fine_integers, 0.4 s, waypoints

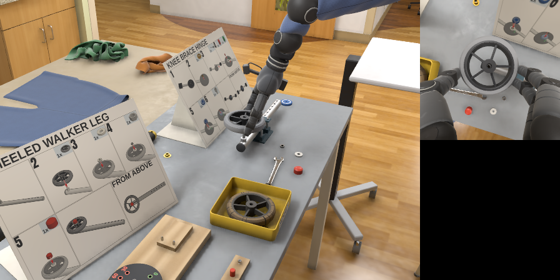R 781 -267 947, 28 17 -95, 47 -88 -2, 111, tips 0 -71 176, 15 66 178, -15 59 178. Base. Camera 116 740 1585, 55 -66 -51, -77 -64 1
78055,-26714,94699,-29152,-7311,-4763,11131,0,-7110,17640,1517,6594,17803,-1517,5949,17813,0,0,0

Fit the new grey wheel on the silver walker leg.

78019,-26699,93616,-29148,-7303,-4782,9652,0,-5392,17724,1517,4880,17817,-1517,5210,17820,-4,-5,-4
